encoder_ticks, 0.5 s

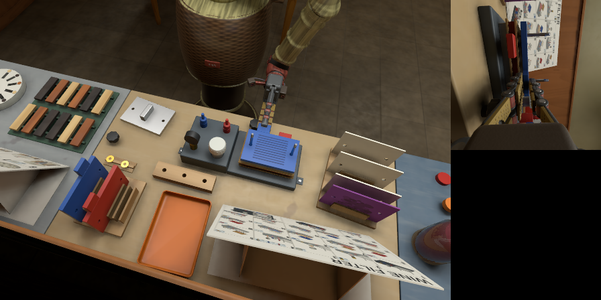R joints -59 48 52 98 62 -98 -73, 455 243 73, 100 -3 -1, 1 0 100, 11. Torso joints 284. Base. Camera 983 227 785, -49 -10 -87, -23 97 2
1371,2594,2642,3166,2756,930,1214,11,284,0,0,2048

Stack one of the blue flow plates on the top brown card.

1371,2594,2642,3167,2755,931,1212,26,284,0,0,2048
